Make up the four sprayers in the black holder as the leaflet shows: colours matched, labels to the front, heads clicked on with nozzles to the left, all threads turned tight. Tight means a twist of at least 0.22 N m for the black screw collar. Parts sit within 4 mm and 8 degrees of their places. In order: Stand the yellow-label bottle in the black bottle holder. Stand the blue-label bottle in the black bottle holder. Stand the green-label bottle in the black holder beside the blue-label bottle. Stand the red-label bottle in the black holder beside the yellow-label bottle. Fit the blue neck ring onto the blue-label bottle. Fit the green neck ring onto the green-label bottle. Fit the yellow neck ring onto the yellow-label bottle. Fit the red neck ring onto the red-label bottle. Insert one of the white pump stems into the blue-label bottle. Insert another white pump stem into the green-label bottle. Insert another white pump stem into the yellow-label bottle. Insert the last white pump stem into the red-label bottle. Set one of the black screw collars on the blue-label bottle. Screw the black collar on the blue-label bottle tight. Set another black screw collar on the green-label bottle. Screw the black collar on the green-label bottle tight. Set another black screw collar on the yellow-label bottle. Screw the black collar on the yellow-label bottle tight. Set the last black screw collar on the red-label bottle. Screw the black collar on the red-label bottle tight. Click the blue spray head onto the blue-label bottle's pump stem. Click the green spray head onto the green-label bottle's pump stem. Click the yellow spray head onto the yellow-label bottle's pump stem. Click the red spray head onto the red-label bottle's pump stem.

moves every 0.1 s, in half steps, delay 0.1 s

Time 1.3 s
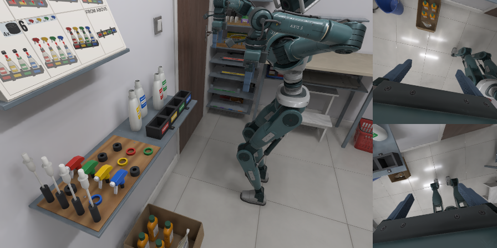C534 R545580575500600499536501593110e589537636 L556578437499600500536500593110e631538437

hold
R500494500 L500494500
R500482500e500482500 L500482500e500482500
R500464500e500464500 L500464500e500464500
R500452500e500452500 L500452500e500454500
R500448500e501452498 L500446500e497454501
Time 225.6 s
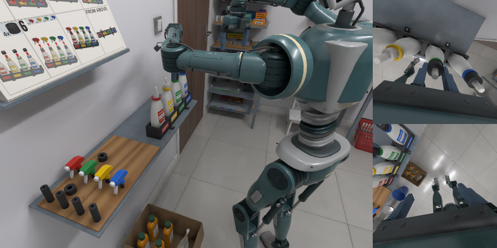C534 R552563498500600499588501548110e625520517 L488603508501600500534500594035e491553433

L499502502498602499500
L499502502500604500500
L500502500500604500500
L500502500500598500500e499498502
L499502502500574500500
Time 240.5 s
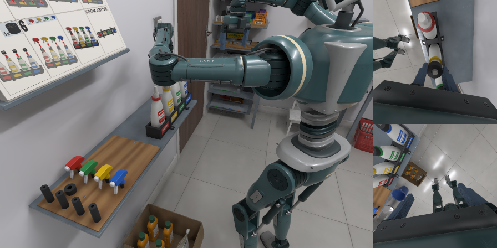C534 R552563498500600499588501548110e625520517 L478598484500600500430500571034e484555410

L497508501
hold
hold
hold
L500504500500514500500
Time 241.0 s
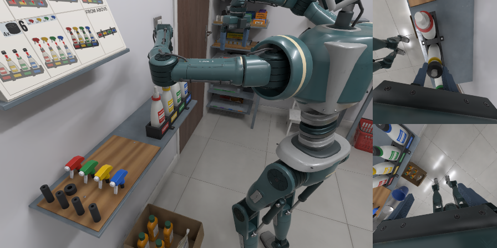C534 R552563498500600499588501548110e625520517 L478599484500600500431500572034e484555410

L500508500500536500500
L500508500498568499500e500496496
L500504500498596499500e500494496
L500502500498610499500
L500502500498612499500
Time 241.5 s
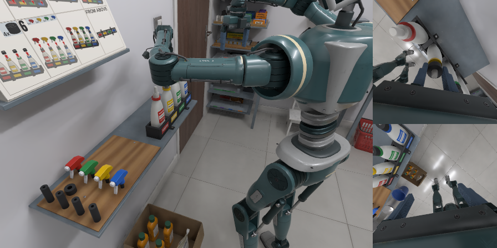C534 R552563498500600499588501548110e625520517 L478600484500600500479500598034e484555410

L500502500498614499500
L500502500498614499500
L500502500498614499500e499492502
L500502500498614499500
L501502498496614498500
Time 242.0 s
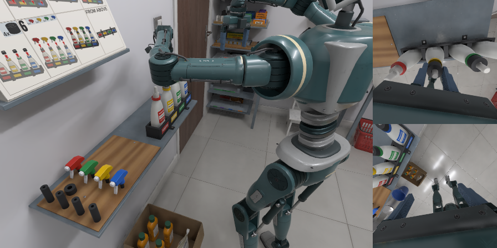C534 R552563498500600499588501548110e625520517 L478601484500600500572500569034e484555410

L501502498496614498500
L500502500498614499500
L500502500499614497500
L498502499498612499500e500498500
L500502500498614499500
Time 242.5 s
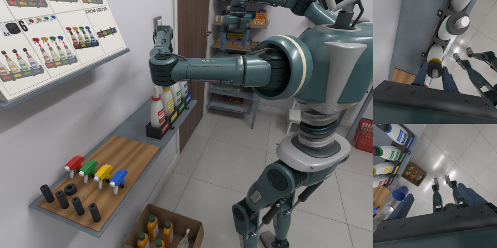C534 R552563498500600499588501548110e625520517 L478601484500600500597500474034e484555410

L500502500498614499500
L500502500498614499500
L500502500496614498500e500494500
L500502500496614498500
L498502499496614498500
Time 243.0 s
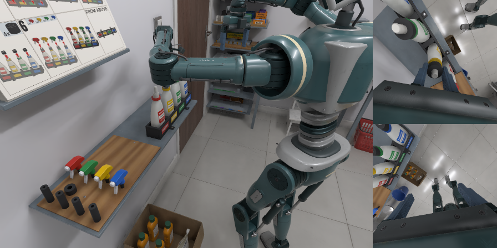C534 R552563498500600499588501548110e625520517 L478601484500600500528500404034e484554410

L499502497498614499500
L499502497498614499500
L501502498496614498500e500494500
L500502500496614500500
L500502500497606501500
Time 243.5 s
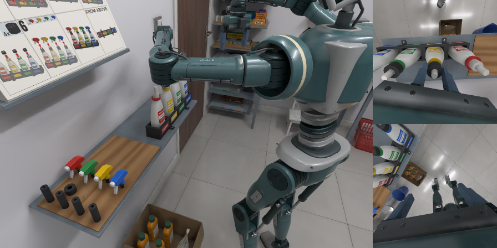C534 R552563498500600499588501548110e625520517 L478601484501600500433500426034e484554410

L498502499498568499500
hold
L500502500500504500500
L500502500
L499502502499500502510
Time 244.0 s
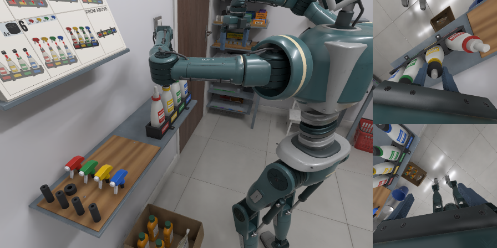C534 R552563498500600499588501548110e625520517 L478601484501600500409500459034e484554410

L499502502499496502509
L500500500500486500500
L500500500500450500500
L500500500502414501500
L500500500501394503500e499494502
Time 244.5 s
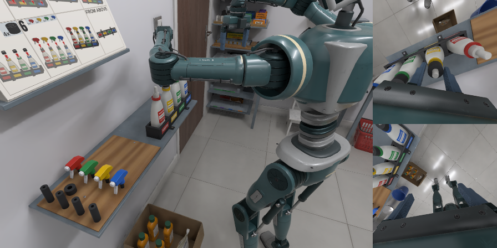C534 R552563498500600499588501548110e625520517 L478601484500600499422500438043e484554410

L500500500501390503500
L500498500501388503500
L500500500500388500500
L500500500500390500500
L500500500501390503500
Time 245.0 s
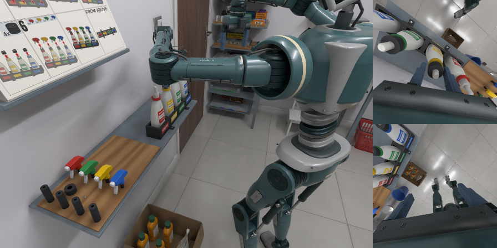C534 R552563498500600499588501548110e625520517 L478601484501600499519499402043e484554410

L500500500501390503500e500496496
L500500500502388501500
L500500500500388500500
L500502500500390500500
L500500500501390503500
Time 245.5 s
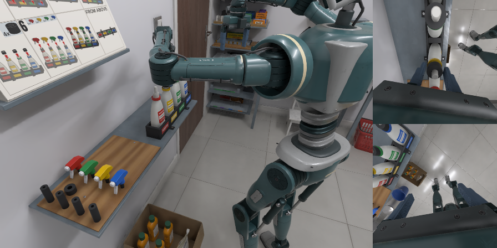C534 R552563498500600499588501548110e625519517 L478601484501600499589498454043e484554410

L500500500501388503500e499498502
L500500500499388502500
L500498500500388500500
L500500500502390501500
L500500500501390503500e500498496
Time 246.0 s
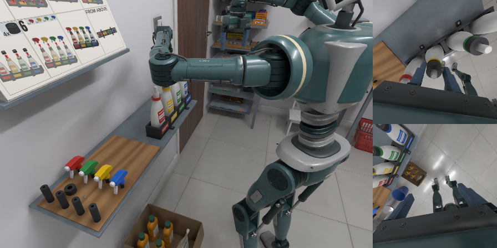C534 R552563498500600499588501548110e625520517 L478601484501600500586499551043e484555410

L500500500501390503500
L500500500502388501500
L500502500500388500500
L500500500500390500500e500500500
L500500500501390503500
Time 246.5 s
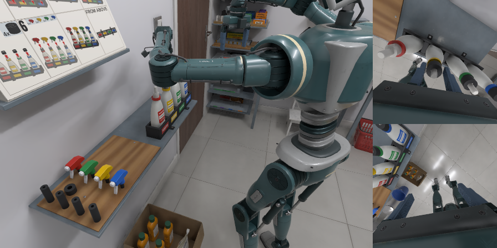C534 R552563498500600499588501548110e625520517 L478601484501600500504500600043e484556410

L500498500501388503500
L500500500501388503500e500500500
L500502500500394500500
L500500500500412500500
L500500500502434501483
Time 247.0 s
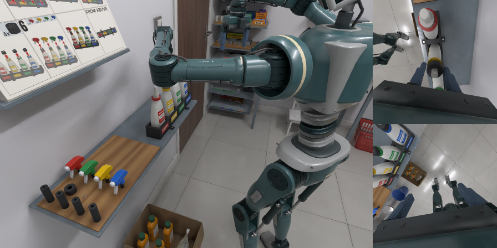C534 R552563498500600499588501548110e625520517 L478601484501600500419501559043e484556410

L500500500501462503500
L500500500500482500500
L502500501500494500500
L500500500
hold
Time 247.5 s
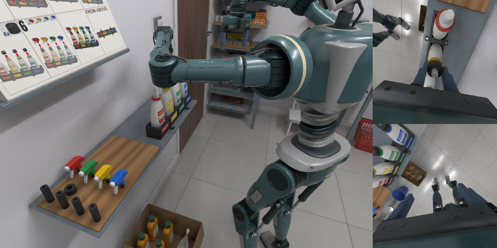C534 R552563498500600499588501548110e625520517 L478601484500600500407500537034e484556410

hold
L500500500498544499500e500494500
L500500500498588499500
L500500500498608499500
L500500500498608499500
L500500500498608499500
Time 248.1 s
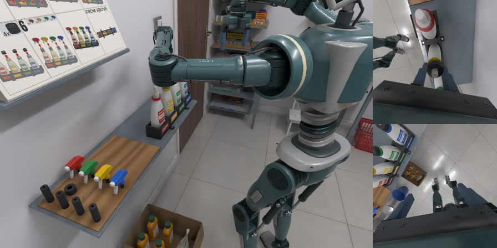C534 R552563498500600499588501548110e625520517 L478601484500600500436500577034e484556410

L500500500498608499500e499492502
L500500500498608499500
L498500499498608499500
L498500499498608499500
L498500499497608501500
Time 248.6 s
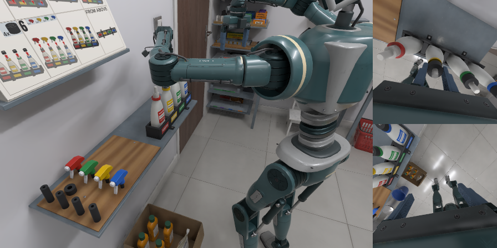C534 R552563498500600499588501548110e625520517 L478601484500600500528500596034e484555410

L500500500497608501500
L500500500497610501500e500496500
L500502500497610501500
L498502499497608501500
L498502499497608501500
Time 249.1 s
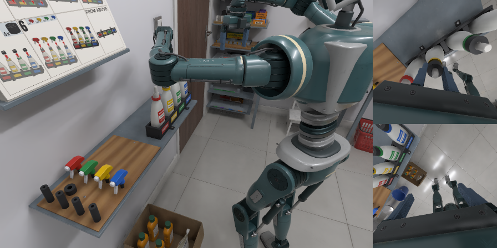C534 R552563498500600499588501548110e625520517 L478601484500600500595500530034e484555410

L498502499497608501500e499492502
L498502499497608501500
L498502499499608502500
L500502500500610500500
L499502502500610500500
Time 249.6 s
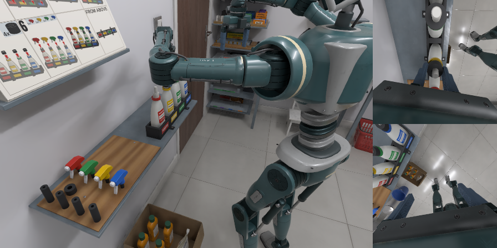C534 R552563498500600499588501548110e625520517 L478601484500600500579500438034e484554409

L499502502498610499500
L499502502500608500500e499492502
L500502500500608500500
L500502500500608500500
L500500500500608500500
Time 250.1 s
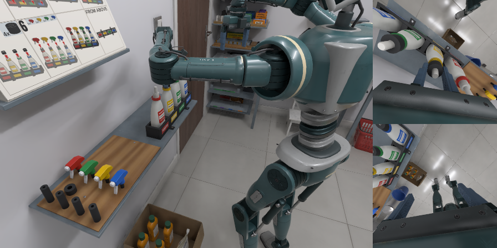C534 R552563498500600499588501548110e625520517 L478602484501600500492500400034e484554410

L500500500500608500500
L500500500498610499500
L500500500498602499500
L500500500500566500500e499492502
L500500500500526500500
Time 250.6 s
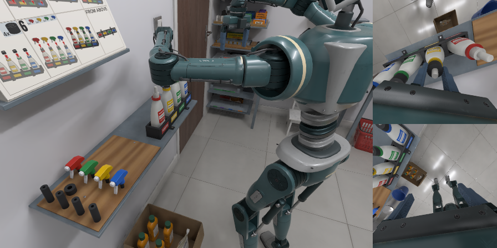C534 R552563498500600499588501548110e625520517 L478602484500600500414500449034e484555410

hold
hold
L500500500500496500510
L500500500500486500508
L500500500500450500500
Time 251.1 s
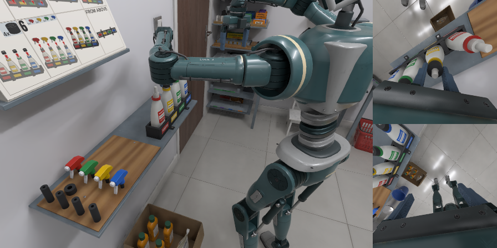C534 R552563498500600499588501548110e625520517 L478602484500600500410500456043e484554410

L500500500502412501500
L500500500502394501500
L500500500502390501500
L500500500500388500500e500498500
L500502500500388500500
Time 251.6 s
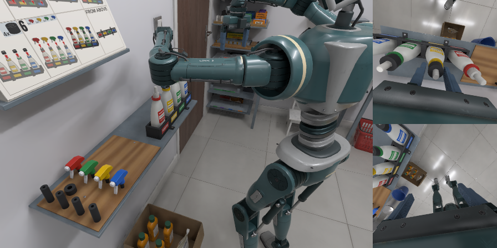C534 R552563498500600499588501548110e625520517 L478602484501600500479500402042e484554409

L500500500501388503500
L500500500501388503500
L500500500502388501500e500500500
L500500500502390501500
L500500500502390501500
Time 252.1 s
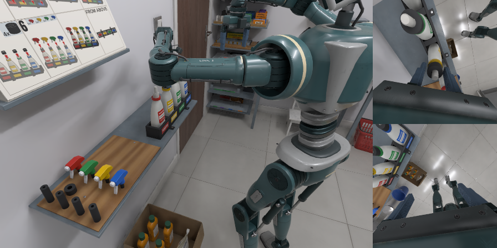C534 R552563498500600499588501548110e625520517 L478602484500600500564500423042e484555409

L500500500502390501500e499496502
L500500500502388501500
L498498499502388501500
L500500500500388500500
L500502500500388500500
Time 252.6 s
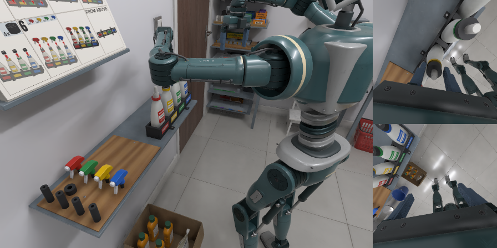C534 R552563498500600499588501548110e625520517 L478602484500600501599500512042e484555409

L500500500502388501500e500500500
L500500500502390501500
L500500500502390501500
L500500500502390501500
L500500500502388501500e499496502
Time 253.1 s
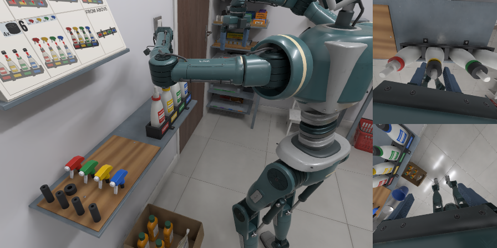C534 R552563498500600499588501548110e625520517 L478602484500600500543500590042e484555410

L500500500502388501500
L500500500502388501500
L500500500502388501500
L500500500502390501500
L500500500502394501500e499494502
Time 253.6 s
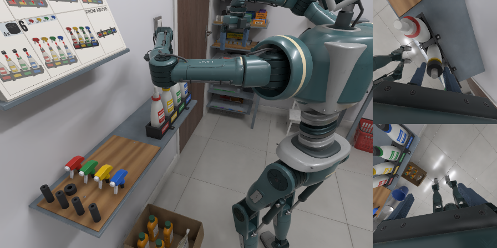C534 R552563498500600499588501548110e625520517 L478602484500600500446500584042e484556410

L500500500500412500500
L500498500500434500483
L502500501500462500500
L500500500500482500500
L500500500500494500500
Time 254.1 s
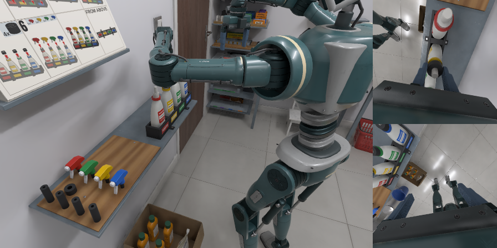C534 R552563498500600499588501548110e625520517 L478602484500600500408501539035e484555410

hold
hold
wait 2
L500502500500542500500
L500502500500586500500
L500502500500606500500
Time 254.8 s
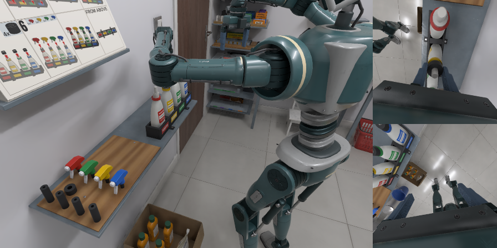C534 R552563498500600499588501548110e625520517 L478602484500600500416500555035e484555410

L500502500498608499500
L500502500498610499500e500496500
L500502500499608497500
L500502500499608497500
L500502500498608499500
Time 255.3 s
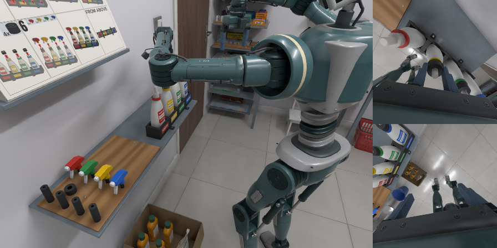C534 R552563498500600499588501548110e625520517 L478602484501600500498500600035e484555410

L500502500498608499500
L500502500498610499500e499492502
L500502500498610499500
L500502500498608499500
L500502500498608499500
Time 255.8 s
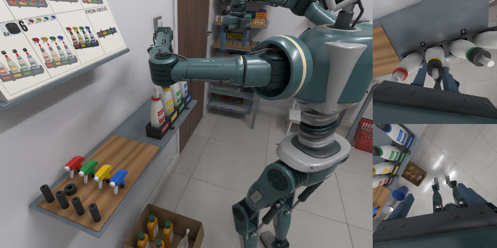C534 R552563498500600499588501548110e625520517 L478602484500600501582499557035e484555409

L500502500498608499500
L500502500498610499500
L500502500496608498500e500494504
L500502500498608499500
L500502500498608499500
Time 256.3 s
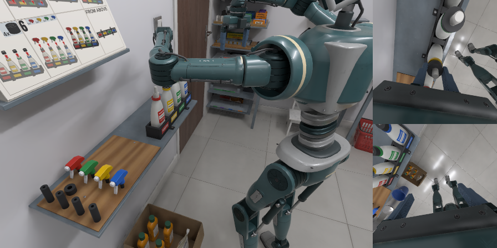C534 R552563498500600499588501548110e625520517 L478602484501600500593499464035e484555410

L500502500498610499500
L500502500498610499500
L500502500498608499500
L500502500498608499500e500496500
L500502500498608499500
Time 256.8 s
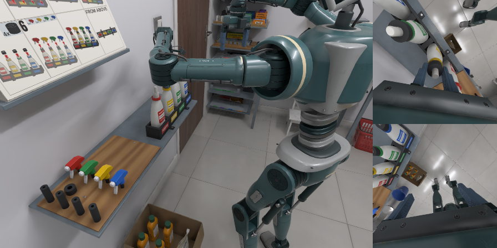C534 R552563498500600499588501548110e625520517 L478602484500600500522500402035e484555410

L499502497498608499500
L499502497498608499500
L498502499498610499500e499494502
L500502500498610499500
L500502500498602499500
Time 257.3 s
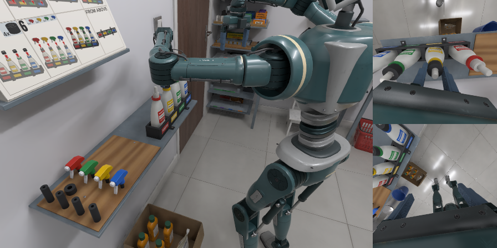C534 R552563498500600499588501548110e625520517 L478602484500600500431500428035e484554410

L500502500498564499500
hold
hold
hold
L500502500500498500510
